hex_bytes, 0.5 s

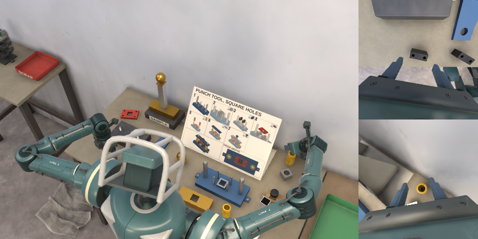R 433 1303 983, -15 78 60, 97 0 24, 54. L -386 1337 1003, 0 100 0, 71 0 -70, 76. Base. Camera 1429, -4 75 66, 100 5 0

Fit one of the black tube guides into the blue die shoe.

800800800800800800817832809A1D8008008004E0800800800
